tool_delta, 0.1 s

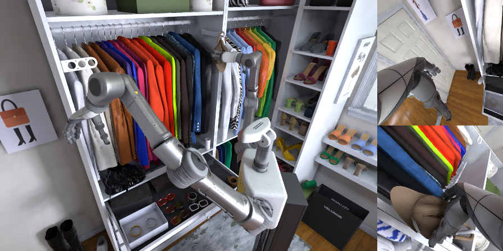R 211 303 1412, -26 -8 96, -96 0 -26, 103, tips 9 -12 132, 25 107 136, 6 107 136, -11 102 131. L -339 414 598, 0 100 0, 99 0 -16, 104, tips 9 10 133, 25 -112 135, 6 -113 135, -11 -113 131. Camera 1234, 0 52 86, 100 0 0

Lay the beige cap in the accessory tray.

R491500501500500500485t500508502i499494501m500498500r500500500 L500500500500500500500
